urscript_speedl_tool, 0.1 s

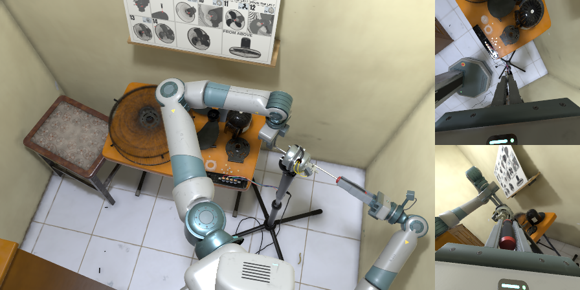R 386 1278 475, -81 -1 59, 38 75 54, 29. L 153 1272 619, 0 100 0, 59 0 81, 7. Base. Camera 2259, -3 90 44, 100 3 0

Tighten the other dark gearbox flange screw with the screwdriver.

speedl(in_tool([0.000, 0.000, 0.000, 0.00, -0.01, -2.00]), a=5) # right
rq_move(217) # right
speedl(in_tool([0.000, 0.000, 0.000, 0.00, 0.00, 0.00]), a=5) # left
rq_move(255) # left
set_base([0.000, 0.000, 0.00])
